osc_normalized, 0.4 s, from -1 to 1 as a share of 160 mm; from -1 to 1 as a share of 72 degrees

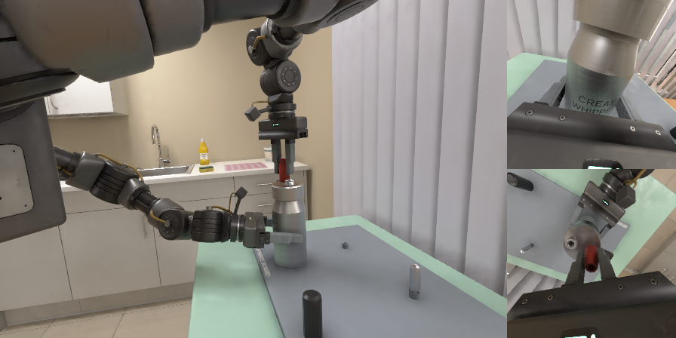R 555 -260 240, 0 0 -100, 16 99 0, 24. L 545 -282 91, 55 -83 -12, -84 -55 0, 79. Base. Camera 12 -521 339, 83 53 -16, 53 -84 -6

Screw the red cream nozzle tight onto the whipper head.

[0.000, -0.001, 0.006, 0.001, -0.001, -0.006, 0.29, 0.000, 0.000, 0.000, 0.000, 0.000, 0.000, -0.26, 0.000, 0.000, 0.000]
